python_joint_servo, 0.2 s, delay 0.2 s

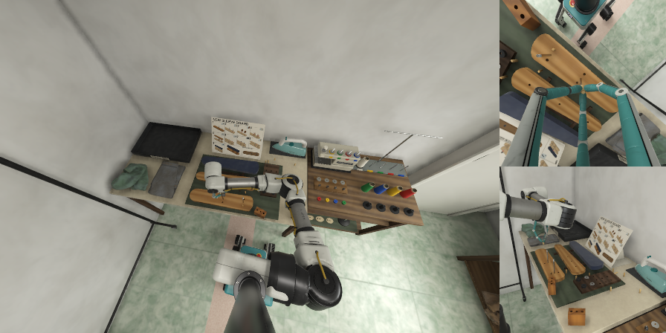R joints 73 -10 -88 100 74 -96 6, 355 274 1011, -1 3 -100, -23 97 3, 4, tips 0 -8 198, 8 5 199, -8 5 199. Torso joints 485. Base. Camera 42 15 1993, 48 11 -87, 23 -97 0
arm.servo_j([1.279, -0.183, -1.543, 1.738, 1.300, -1.668, 0.098])
arm.gripper.move(0.004)
arm.move_thumb(0.000, -0.008, 0.198)
arm.move_index(0.008, 0.005, 0.199)
arm.move_middle(-0.008, 0.005, 0.199)
torso.move(0.485)
base.move(0.000, 0.000, 0.000)

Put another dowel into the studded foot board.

arm.servo_j([1.152, -0.211, -1.712, 1.602, 1.153, -1.492, 0.046])
arm.move_thumb(0.000, 0.004, 0.194)
arm.move_index(-0.009, -0.005, 0.191)
arm.move_middle(0.008, -0.005, 0.192)
torso.move(0.486)
